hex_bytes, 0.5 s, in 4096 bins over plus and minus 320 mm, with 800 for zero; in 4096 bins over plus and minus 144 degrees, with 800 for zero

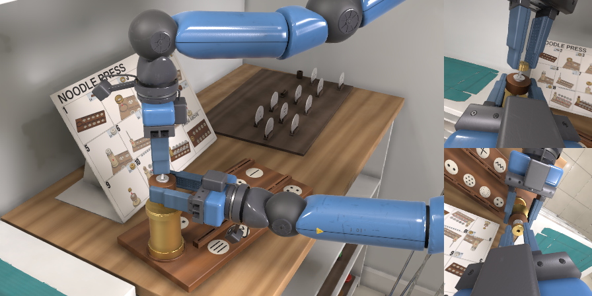R -99 453 731, 0 100 0, 15 0 -99, 24. L -97 504 731, -95 -2 32, 32 0 95, 47. Base. Camera 670, 1 50 86, 100 -1 0

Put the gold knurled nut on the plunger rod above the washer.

8808057FE800800800DAB800800800800800800AE7800800800
